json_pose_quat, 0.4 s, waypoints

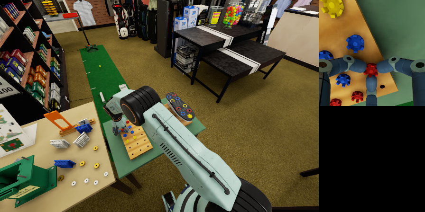R 534 286 16, -1 0 -100, 71 70 0, 18, tips 0 -18 131, 14 9 131, -15 8 131. Base. Camera 45 184 773, 62 -22 -76, -34 -94 0
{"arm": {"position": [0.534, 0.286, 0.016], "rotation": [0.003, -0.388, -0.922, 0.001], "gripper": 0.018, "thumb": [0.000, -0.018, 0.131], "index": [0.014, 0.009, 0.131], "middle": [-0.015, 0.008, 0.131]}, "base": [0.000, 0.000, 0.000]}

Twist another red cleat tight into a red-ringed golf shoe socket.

{"arm": {"position": [0.534, 0.281, 0.057], "rotation": [0.002, -0.376, -0.926, 0.001], "gripper": 0.004, "thumb": [0.000, -0.012, 0.128], "index": [0.006, 0.003, 0.126], "middle": [-0.005, 0.003, 0.125]}}
